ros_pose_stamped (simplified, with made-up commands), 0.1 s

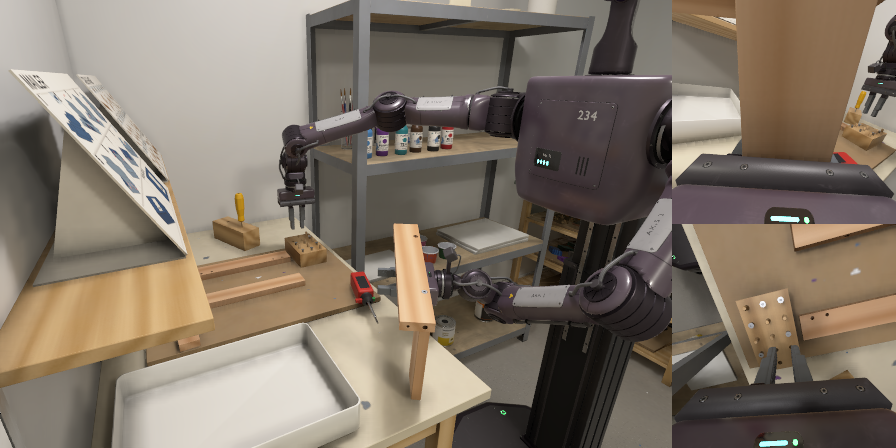R 529 -589 129, 0 0 -100, 100 -8 0, 20. L 455 -159 128, 87 -49 1, -48 -87 12, 59. Base. Camera 861 525 574, -36 -86 -36, -92 39 -1
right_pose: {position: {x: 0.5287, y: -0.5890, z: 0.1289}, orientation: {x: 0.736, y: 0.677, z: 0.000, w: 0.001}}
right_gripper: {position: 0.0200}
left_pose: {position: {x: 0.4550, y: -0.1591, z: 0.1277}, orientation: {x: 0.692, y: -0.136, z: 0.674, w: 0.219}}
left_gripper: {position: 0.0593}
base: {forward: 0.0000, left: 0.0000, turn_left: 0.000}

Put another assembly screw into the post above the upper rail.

right_pose: {position: {x: 0.5291, y: -0.5887, z: 0.1294}, orientation: {x: 0.739, y: 0.674, z: 0.000, w: 0.000}}
left_pose: {position: {x: 0.4512, y: -0.1654, z: 0.0969}, orientation: {x: 0.688, y: -0.170, z: 0.681, w: 0.185}}
left_gripper: {position: 0.0497}
base: {forward: 0.0002, left: 0.0000, turn_left: 0.000}
